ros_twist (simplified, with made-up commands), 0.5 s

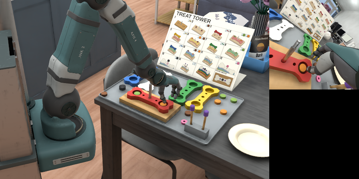R 505 134 79, 13 4 -99, 96 25 14, 34, tips 15 23 124, 24 71 126, 7 71 125. Base. Camera -29 -864 834, 30 79 -54, 94 -35 2

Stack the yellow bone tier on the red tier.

twist: {linear: {x: 0.107, y: 0.032, z: 0.001}, angular: {x: -0.11, y: 0.12, z: 0.08}}
gripper: {position: 0.022}
thumb: {thumb_x: -0.001, thumb_y: 0.009, thumb_z: 0.000}
index: {index_x: 0.000, index_y: -0.015, index_z: -0.002}
middle: {middle_x: 0.000, middle_y: -0.008, middle_z: 0.000}
cmd_vel: {linear: {x: 0.000, y: 0.000}, angular: {z: 0.000}}
